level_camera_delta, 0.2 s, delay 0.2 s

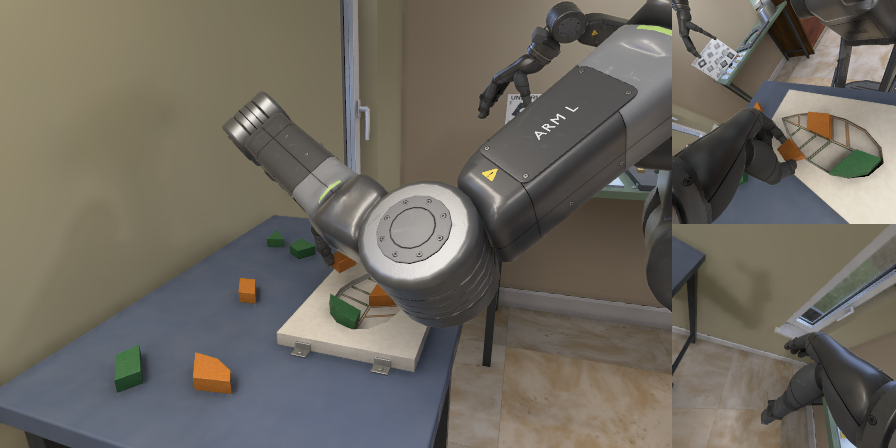R 399 133 1132, 0 100 0, -76 0 65, 96, tips 15 -12 123, 21 106 124, 4 106 125, -13 107 122, -28 104 102. L 0 270 641, 2 100 1, -81 2 -58, 16, tips 15 -25 124, 15 -67 125, 6 -45 63, -10 -42 56, -22 -41 51. Camera 1201, -1 33 94, 100 3 0

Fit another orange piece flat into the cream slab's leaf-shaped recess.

R500500500500500500500 L538499503500539499485t501490497i502511497m500500500r500500500l500500500
